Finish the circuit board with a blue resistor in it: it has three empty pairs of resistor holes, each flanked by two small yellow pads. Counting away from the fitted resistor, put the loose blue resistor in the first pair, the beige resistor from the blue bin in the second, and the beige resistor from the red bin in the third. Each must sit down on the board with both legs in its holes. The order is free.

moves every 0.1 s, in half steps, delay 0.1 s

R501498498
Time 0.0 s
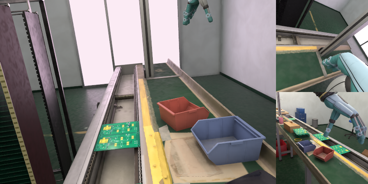C517 R567499478500600500429500570096t515488623i521606624m504606625r487607622l472604602e649403402

Rm500498500
Ri498500500m500481499r500489501l500498501
Ri496500500m500456485r500458494l502476507
Ri495500500m502445462r502437467l506446496
Rm502458456r503449447l507439468
Ri498500500m502482468r502476456l505460455
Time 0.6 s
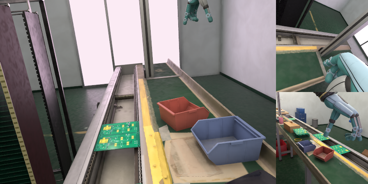C517 R567499478500600500429500570076t515488623i517605624m505553600r488551603l476563606e649403402

Rr501496479l501489465
Rm500499494l500501483
Rm500500496r500500498l500501494
R497500497r500501496l501500496
R481504489498496504500
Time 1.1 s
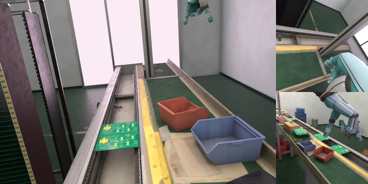C517 R567499478500600500429500570072t515488623i516605624m506544575r490540570l478539561e649403402

R454512475497490507500r500500498
R421522457495484511500r500500499
R389534435494480517500
R362544412493478521500
R345554391490476522500e426520545
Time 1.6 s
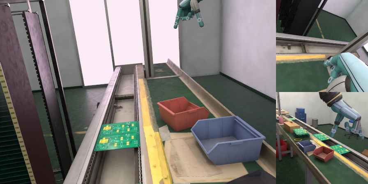C517 R552504470493600497423497563072t515488623i516605624m506544575r490540567l479539559e645404406

R337562372490476522500e412526543
R339572353488480521500
R351580341490484517500
R370588334490488513500e392544529
R393594332490492507500e392548523
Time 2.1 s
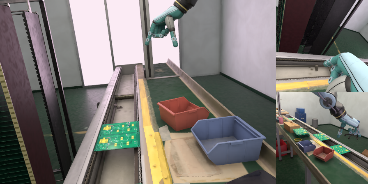C517 R519518441481597487415490552072t515488623i516606624m506544575r490540566l479539559e627410414

R420600335492496498500e395552518
R445600342494498493500e400552507
R468592360497500488500e412548499
R486580381498500486500e426544494
R497566406500500487500e442536491
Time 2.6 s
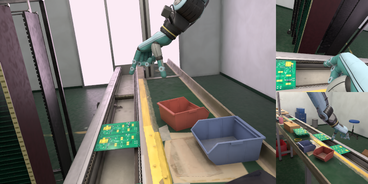C517 R505538409484597482413495550072t515488623i516606624m506544575r490540566l479539559e605420416

R504548434500500491500e459526492
R505528460501500494500e477516494
R505512480e488506497
Re496502498
hold
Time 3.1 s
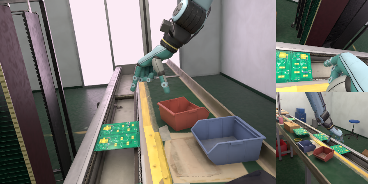C517 R506546398490598482413500550072t515488623i516606624m506544575r490540566l479539559e597425414

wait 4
R503496499
hold
R503496499
hold
hold
R496496489506502496500t500503501i500497501
R490494478512504492500t500506502i500494502
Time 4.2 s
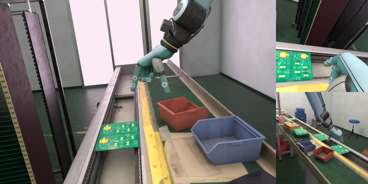C517 R506546398490598482413500550072t515488623i516605624m506544575r490540566l479539559e597425414

R481492460521506488500t500509501i500491501
R474492451528508482500t500511501i500490501e465514433
R472494441532510478500t500511500i500490500
R473494435536510475500t500510500i500490500
R475494435536510475500t500510500i500489500
